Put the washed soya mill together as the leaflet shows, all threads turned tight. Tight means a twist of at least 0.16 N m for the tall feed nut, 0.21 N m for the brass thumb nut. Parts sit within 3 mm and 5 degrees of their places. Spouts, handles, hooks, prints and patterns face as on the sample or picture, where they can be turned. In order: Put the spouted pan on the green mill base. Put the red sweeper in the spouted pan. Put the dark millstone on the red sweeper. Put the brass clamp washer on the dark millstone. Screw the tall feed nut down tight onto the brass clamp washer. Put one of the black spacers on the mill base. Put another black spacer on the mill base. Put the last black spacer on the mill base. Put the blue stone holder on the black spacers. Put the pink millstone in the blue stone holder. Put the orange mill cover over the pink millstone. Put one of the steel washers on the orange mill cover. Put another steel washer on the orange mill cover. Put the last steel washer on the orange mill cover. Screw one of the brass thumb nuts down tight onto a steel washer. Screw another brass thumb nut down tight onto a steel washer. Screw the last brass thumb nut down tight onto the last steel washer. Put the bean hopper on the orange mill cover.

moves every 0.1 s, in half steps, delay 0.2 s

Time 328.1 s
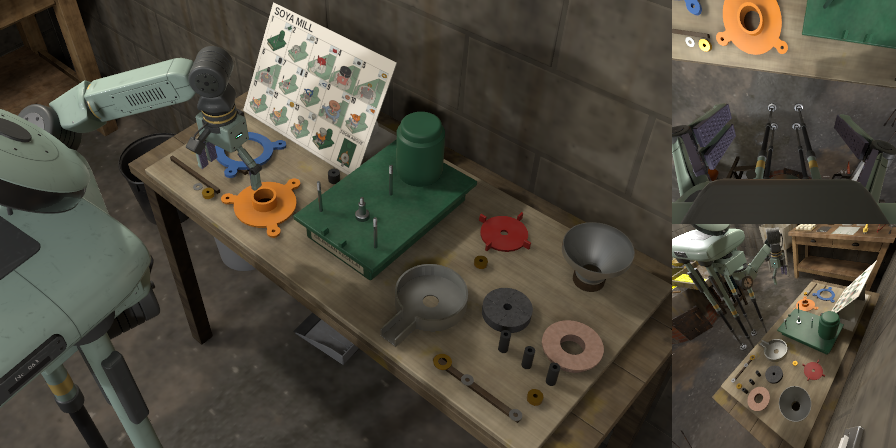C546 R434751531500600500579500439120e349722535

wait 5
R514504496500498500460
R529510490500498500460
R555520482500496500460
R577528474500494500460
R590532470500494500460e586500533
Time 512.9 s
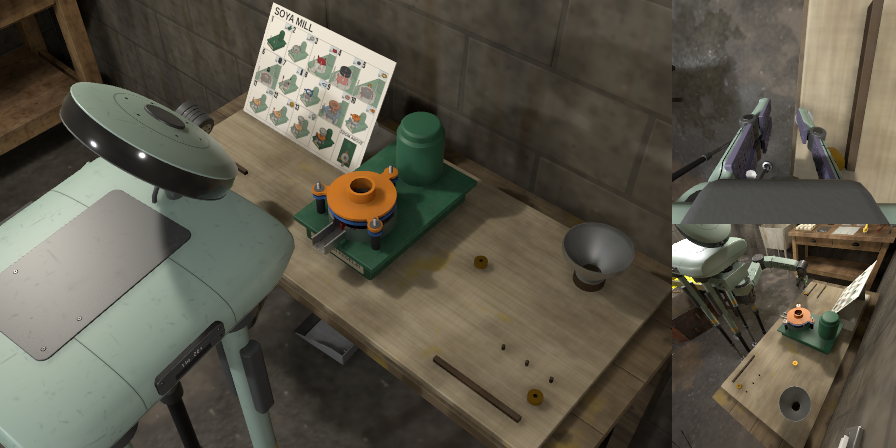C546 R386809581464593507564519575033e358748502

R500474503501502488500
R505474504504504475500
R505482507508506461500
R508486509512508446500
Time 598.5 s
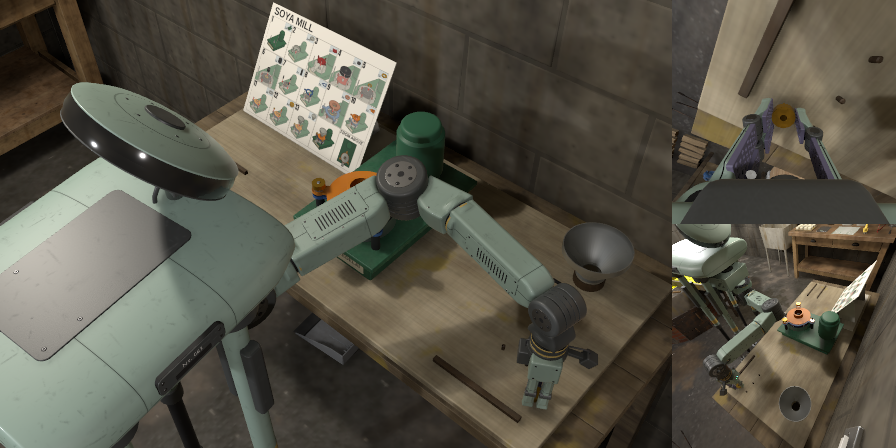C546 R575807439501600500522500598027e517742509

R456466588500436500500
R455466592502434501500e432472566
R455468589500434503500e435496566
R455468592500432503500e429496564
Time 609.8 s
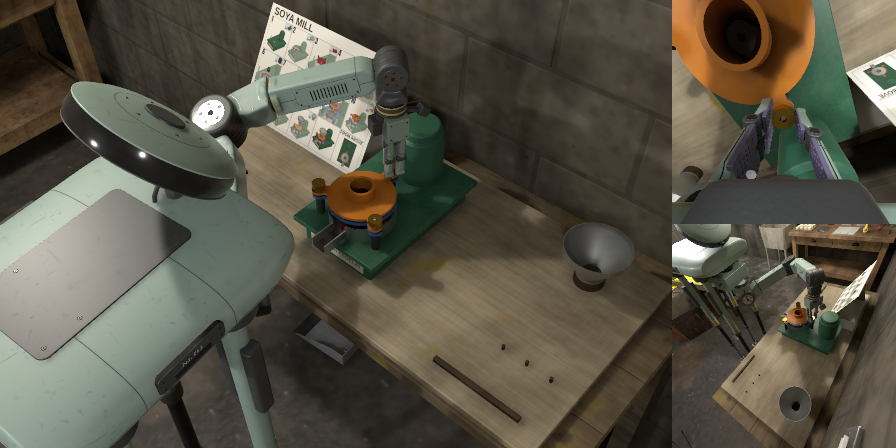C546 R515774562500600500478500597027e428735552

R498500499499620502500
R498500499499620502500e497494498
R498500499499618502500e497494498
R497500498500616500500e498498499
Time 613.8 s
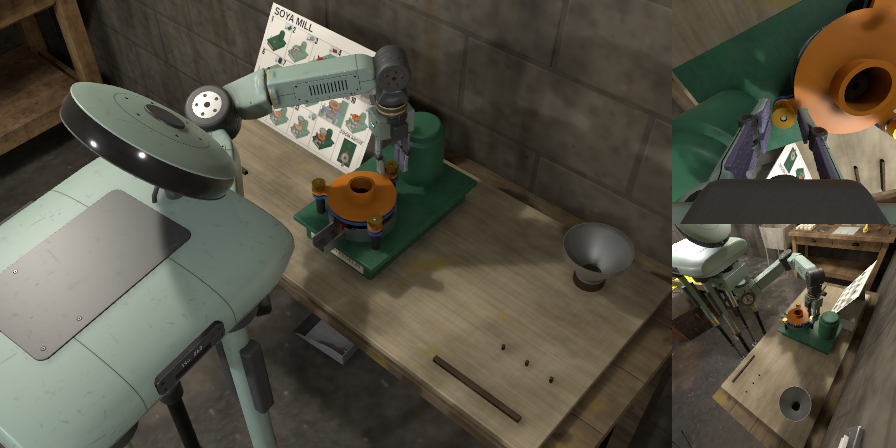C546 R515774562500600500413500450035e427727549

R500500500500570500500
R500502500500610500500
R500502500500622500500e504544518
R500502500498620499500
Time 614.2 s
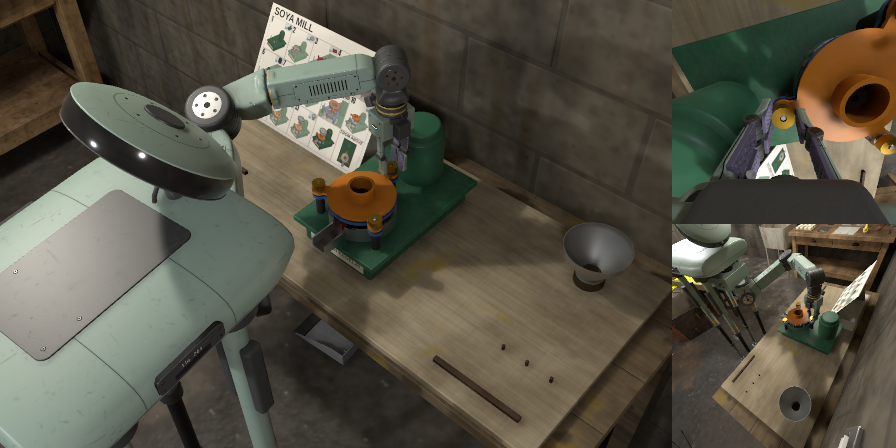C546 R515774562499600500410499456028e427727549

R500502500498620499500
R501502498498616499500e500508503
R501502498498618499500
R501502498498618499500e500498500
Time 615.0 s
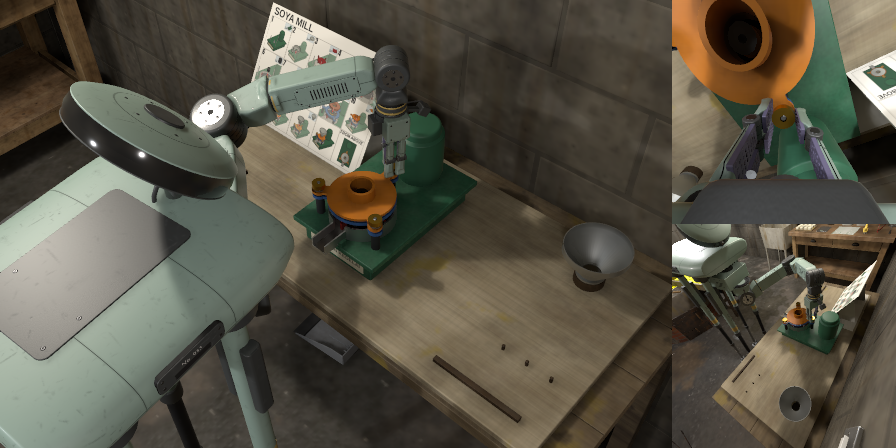C546 R515774562500600500477500597028e428735552

R500502497499618502500e501496498
R500502497499616502500
R500502497497618500500e500502500
R500502497497620500500e500500500
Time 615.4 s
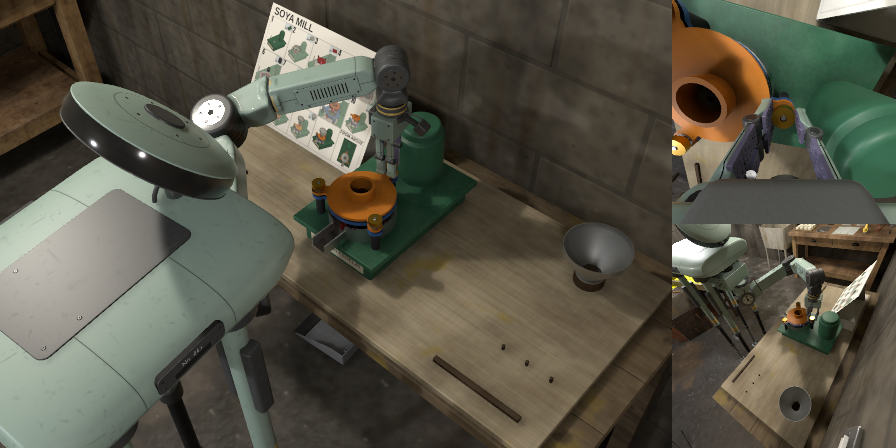C546 R515774562499600501562500578028e428735552

R500502497499620502500e502504501
R500502497499618502500e500498500
R500502497499616502500
R498502499499618502500e498496499
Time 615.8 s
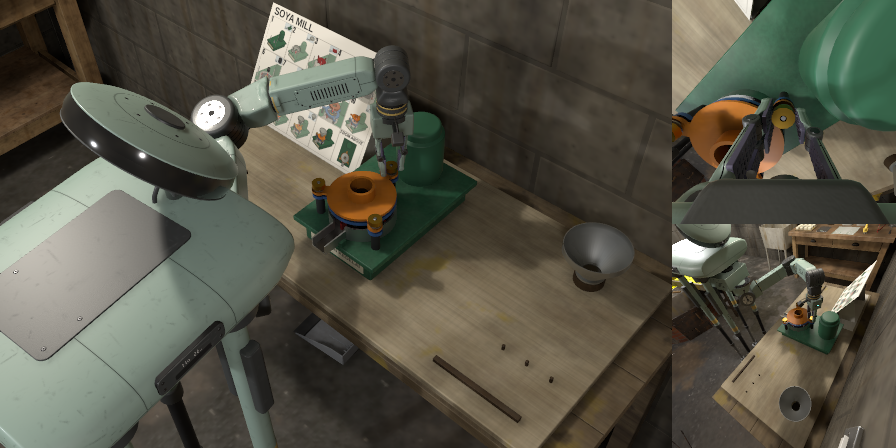C546 R515774562500600501600500500028e428736552

R498502499497620500500e498498499
R498502499500618500500
R498502499500610500500
R498502499499570502500
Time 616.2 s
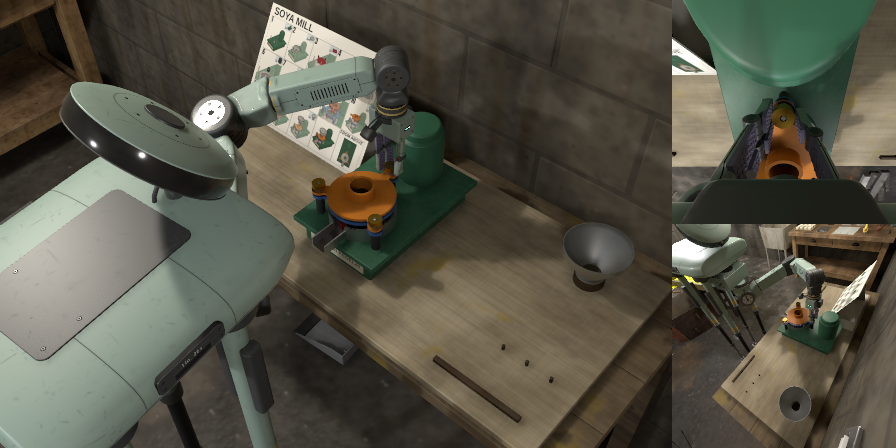C546 R515774562500600500563500422028e428735552

hold
hold
R500502500500500500500
hold
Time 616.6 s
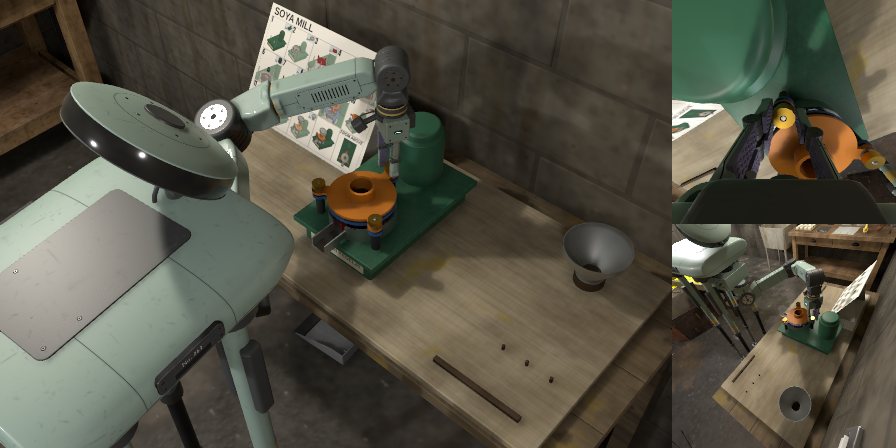C546 R515774562500600500525500403027e429739554

R500502500500490500510
R500502500500450500507
R500500500500406500500
R498498499500384500500
R499500502500382500500
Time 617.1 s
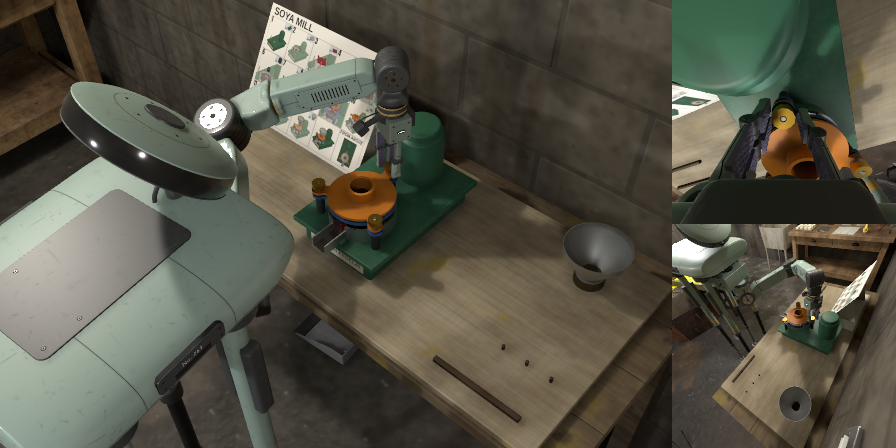C546 R515774562500600500549500413035e429738553

R500500500500384500500e494462485
R500500500500384500500
R500500500500382500500
R500500500500382500500e499486494
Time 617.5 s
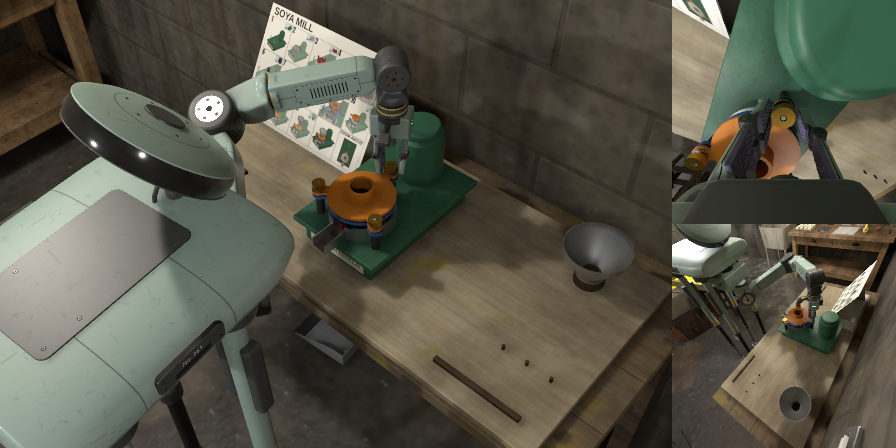C546 R515774562499600500599501484035e427731551

R500498500502384501500e498492496
R500500500502382501500e502502501
R500500500500380500500
R500500500500380500500e499504502
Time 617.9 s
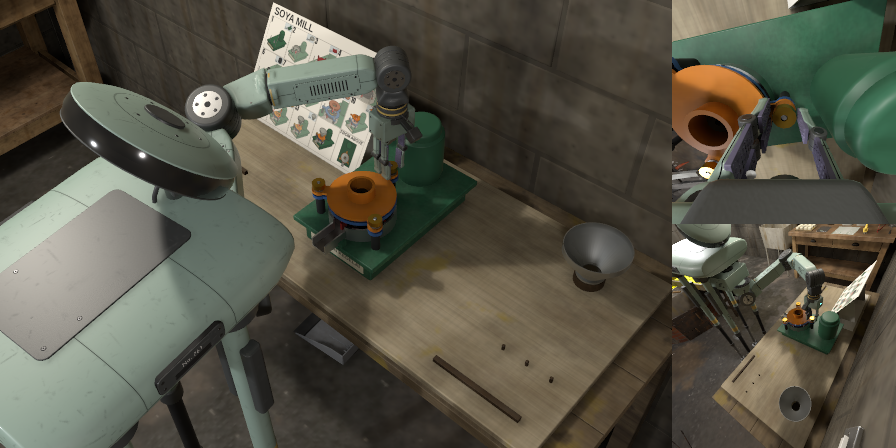C546 R515774562499600500575501567035e427726549

R499498502502384501500
R500502500502382501500e499504502
R500500500501380498500e497500500
R500500500501384498500e500506503
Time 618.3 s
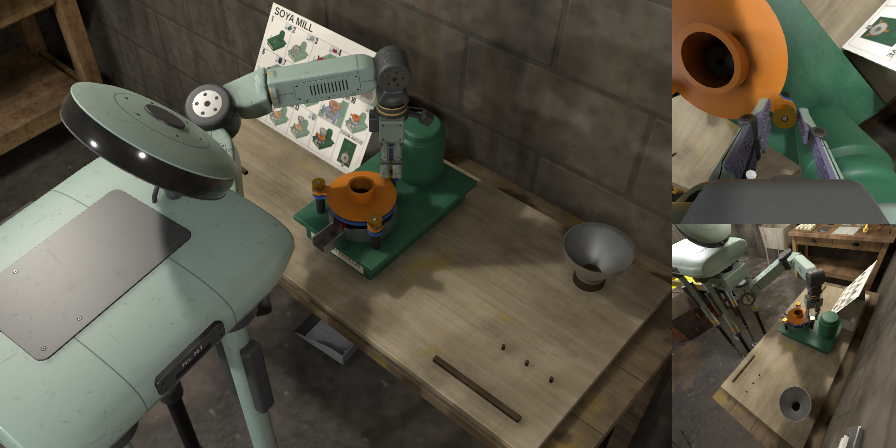C546 R515774562499600500493500600035e427726548

R500500500500380500500e500502500
R500502500500384500500e500506503
R500500500500384500500e500498500
R500500500500382500500e502502501
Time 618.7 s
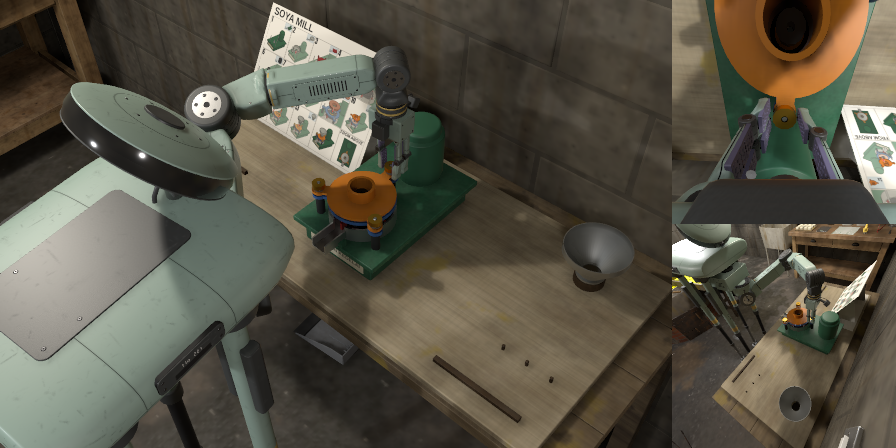C546 R515774562500600500418500557035e426727549

R500498500502384501500e501496498
R500500500500384500500e502502501
R500500500500380500500e501496498
R500500500500396500465e502508504
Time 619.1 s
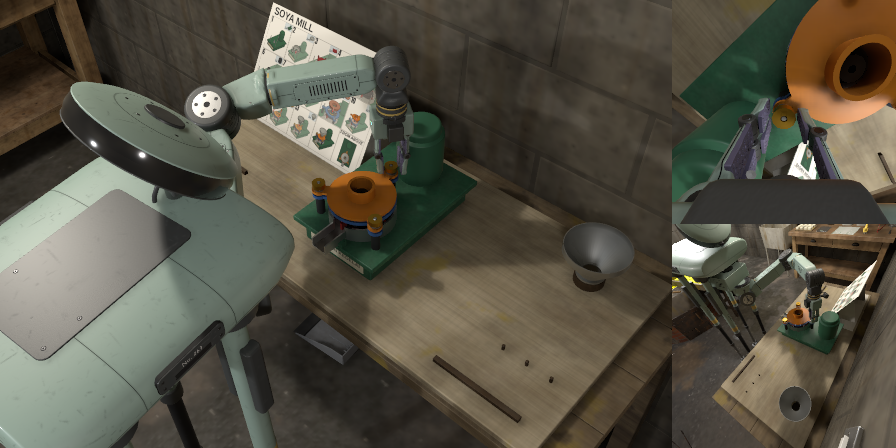C546 R515774562500600500404500473035e426727549

R500500500500482500500
R500502500500570500500
R500500500500610500500e506538515
R501500498499618502500
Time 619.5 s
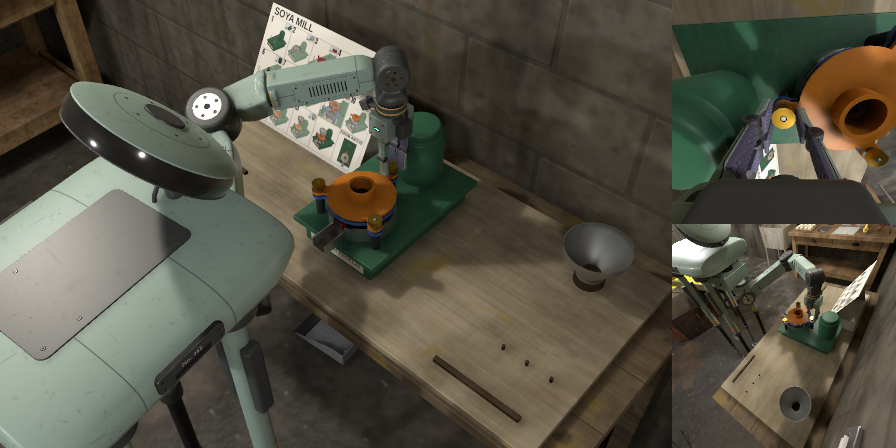C546 R515774562500600500421500438028e427729550

R501500498499620502500e507522508
R498500499498620499500e502502501
R498500499498620499500
R498500499498616499500e498498499
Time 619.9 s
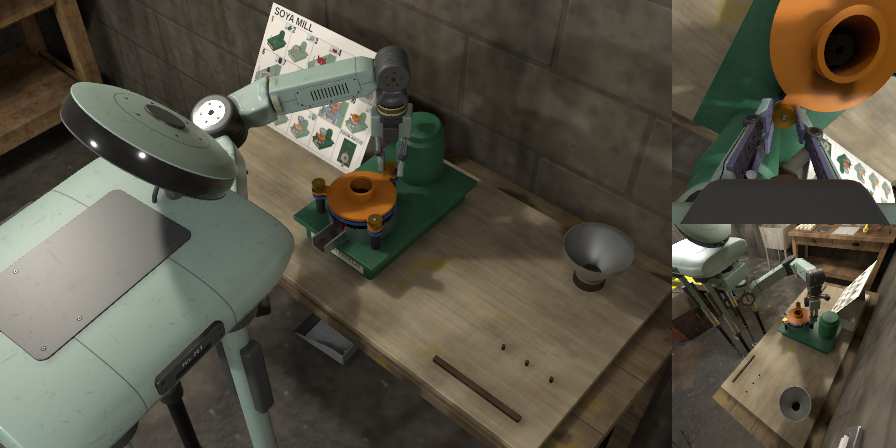C546 R515774562499600500403499523027e428735552

R501500498498618499500
R501500498498620499500e498496499
R501500498498618499500
R501500498499618502500e503506502
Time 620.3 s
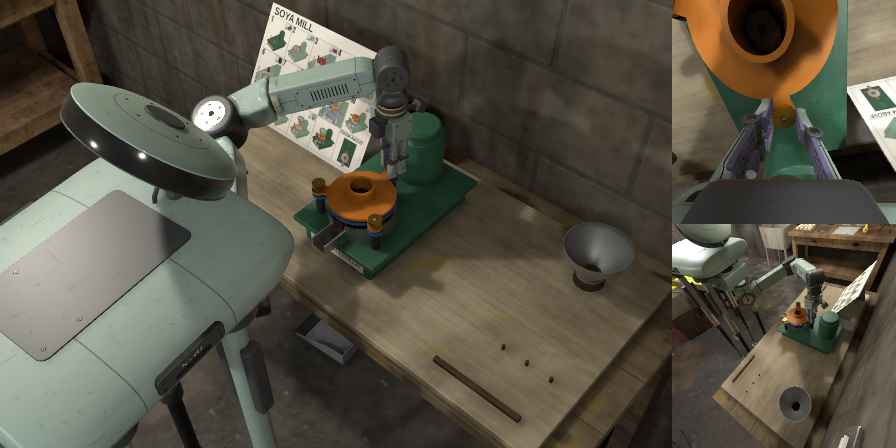C546 R515774562500600500456500590027e428736552

R500500500499618502500e498498499
R501500498498618499500e500500500
R501500498498616499500e498496499
R501502498497620500500
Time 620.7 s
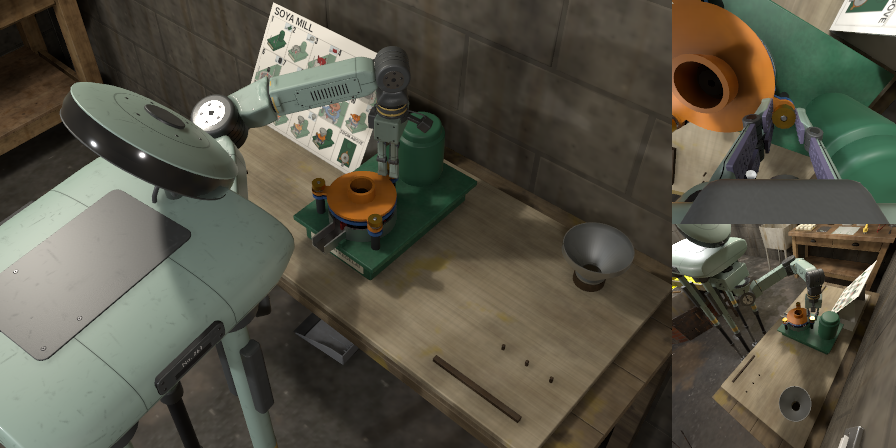C546 R515774562499600500543500590027e428735552

R501502498499620502500e498498499
R501502498499616502500e500492497
R501502498499616502500e500500500
R501502498499618502500e500500500
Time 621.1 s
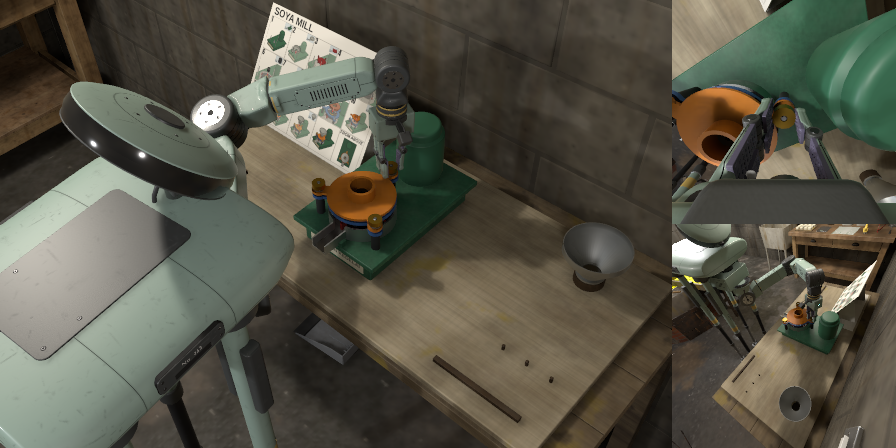C546 R515774562500600500598500522027e428735552

R500502497499620502500
R500502497499620502500e500500500
R501502498499620502500e503498500
R501502498499608502500
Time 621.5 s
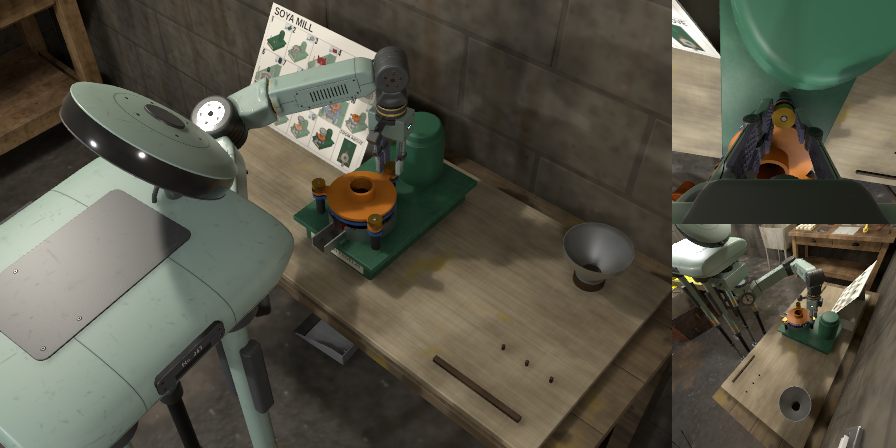C546 R515774562500600500578500438027e428736553

R501502498499566502500
R500500497500524500500
hold
hold
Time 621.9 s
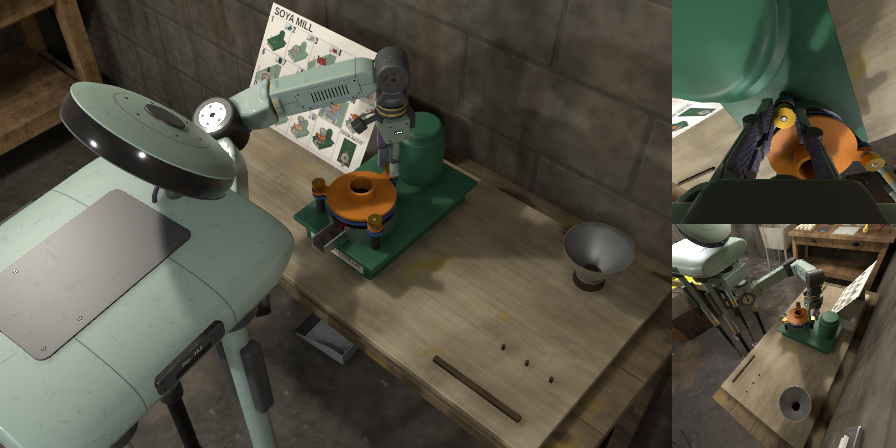C546 R515775562500600500526501403027e428738553

R500500500
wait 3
R501500498500450500510
R500500497500402500508
R500500497500384500500
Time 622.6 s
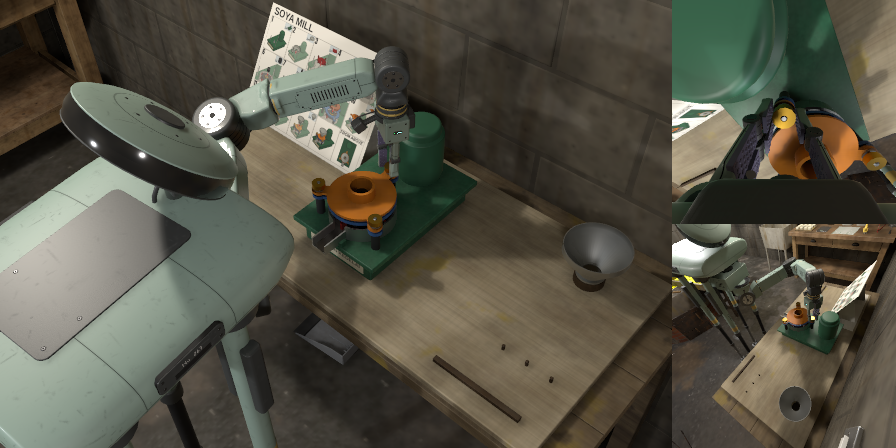C546 R515774562500600500530501405027e428738553

R500500500500386500500
R500500503500380500500e492462484
R499500502500382500500
R500500500500386500500e498484493
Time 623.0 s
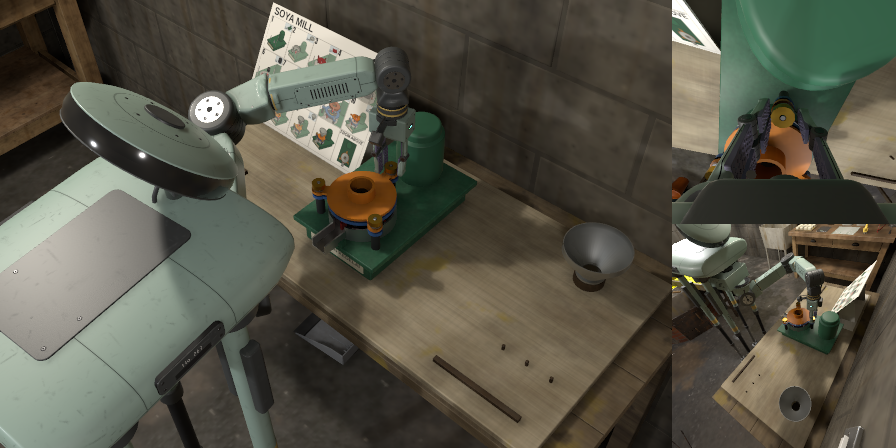C546 R515775562499600500592501462035e427732551

R500500500500384500500e495492496
R500500500500382500500e499502502
R500498500502382501500e498500499
R500500500502382501500e502504501
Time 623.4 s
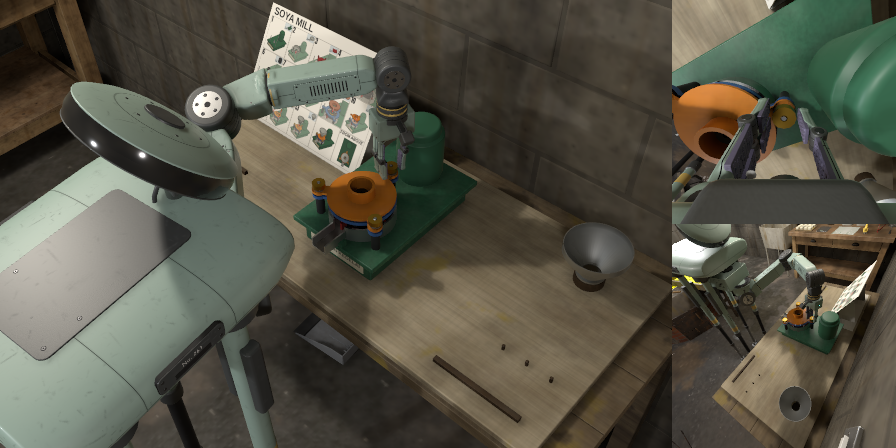C546 R515775562499600500588501547035e427727549

R500500500500384500500e498498499
R500500500500386500500e499502502
R500500500502386501500e498498499
R500502500502384501500e499504502
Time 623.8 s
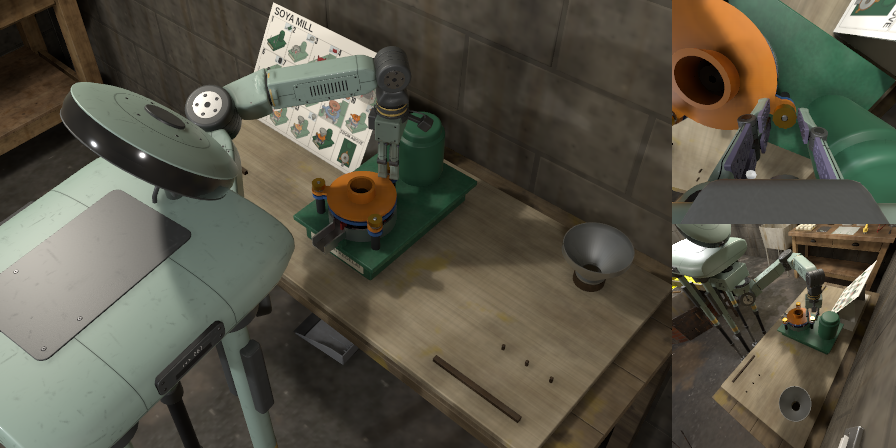C546 R515775562499600499519501598035e427727549

R500500500500382500500e498498499
R500500500500384500500e497502500
R500500500502384501500e498498499
R500500500502382501500e499504502
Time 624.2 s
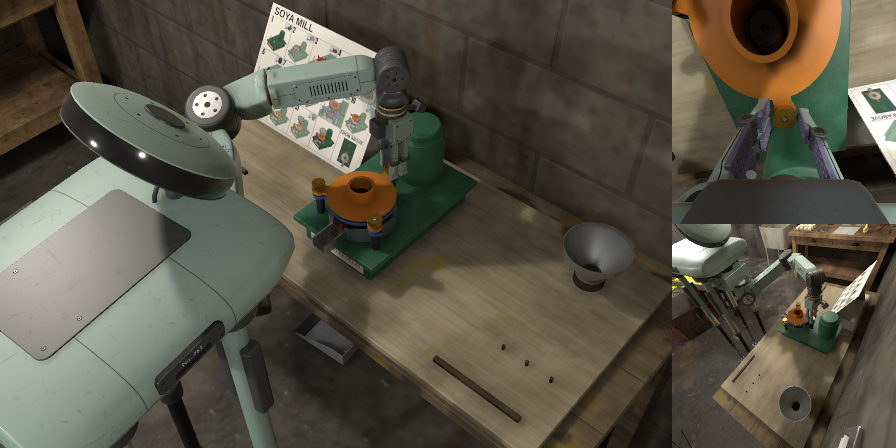C546 R515775562500600499436500577035e427727549

R500498500500384500500e498498499
R500500500500384500500e497502500
R500500500500382500500e498498499
R500500500500386500500e499504502
